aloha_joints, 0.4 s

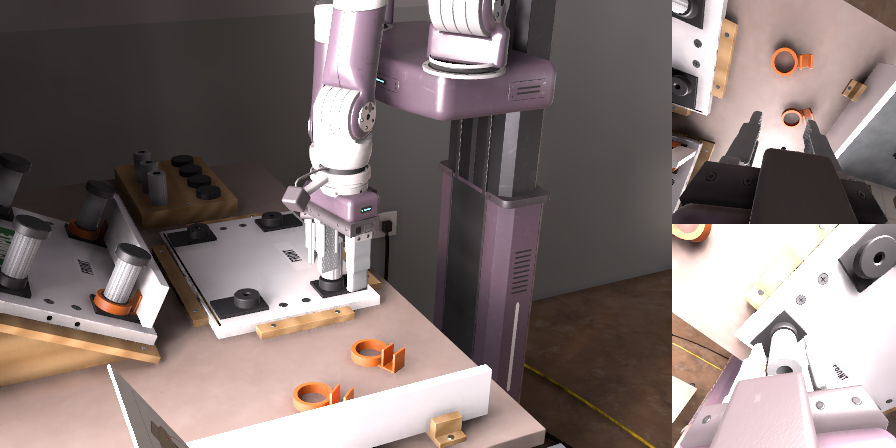R joints -59 59 24 80 0 17 2, 273 159 81, -1 -1 -100, 84 -55 0, 52. L joints 32 30 41 95 0 14 160, 351 371 166, 0 0 -100, -21 98 0, 56. Torso joints 867. Base. Camera 772 1274 671, -38 -83 -40, -91 41 1
[0.555, 0.532, 0.714, 1.654, -0.003, 0.236, 2.801, 0.60, -1.023, 1.036, 0.421, 1.401, -0.005, 0.293, 0.037, 0.55, 0.867, 0.000, 0.000, 0.000]

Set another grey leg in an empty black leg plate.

[0.555, 0.531, 0.715, 1.656, -0.004, 0.235, 2.801, 0.60, -1.023, 0.976, 0.423, 1.444, -0.005, 0.306, 0.042, 0.55, 0.867, 0.000, 0.000, 0.000]
